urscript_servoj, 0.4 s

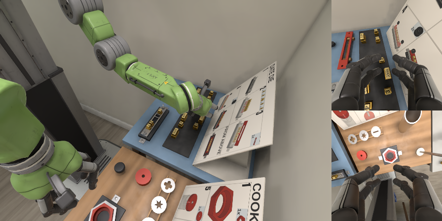R joints 4 -35 76 74 123 147 -138, 426 -211 192, 4 3 -100, -24 -97 -4, 30, tips 18 -23 147, 18 22 146, -18 22 146, -18 -23 147. L joints -13 20 10 61 -12 -109 -147, 592 271 95, 17 71 -69, 97 -24 -1, 24, tips 18 20 146, 18 -20 146, -18 -20 146, -18 20 146. Torso joints 843. Base. Camera 645 -232 566, -29 63 -72, 90 44 2
servoj([0.0614, -0.6180, 1.3341, 1.2882, 2.1400, 2.5663, -2.4129]) # right
rq_move(195) # right
set_thumb([0.018, -0.023, 0.147]) # right
set_index([0.018, 0.022, 0.146]) # right
set_middle([-0.018, 0.022, 0.146]) # right
set_ring([-0.018, -0.023, 0.147]) # right
servoj([-0.2188, 0.3439, 0.1792, 1.0577, -0.2039, -1.8967, -2.5610]) # left
rq_move(206) # left
set_thumb([0.018, 0.020, 0.146]) # left
set_index([0.018, -0.020, 0.146]) # left
set_middle([-0.018, -0.020, 0.146]) # left
set_ring([-0.018, 0.020, 0.146]) # left
set_torso([0.843])
set_base([0.000, 0.000, 0.0000])

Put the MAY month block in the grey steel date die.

servoj([0.0613, -0.6180, 1.3347, 1.2874, 2.1394, 2.5669, -2.4134]) # right
set_index([0.018, 0.023, 0.147]) # right
set_middle([-0.018, 0.023, 0.147]) # right
servoj([-0.2161, 0.3602, 0.1519, 1.0202, -0.2467, -1.8286, -2.5658]) # left
set_ring([-0.018, 0.020, 0.147]) # left
set_base([0.000, 0.000, -0.0001])
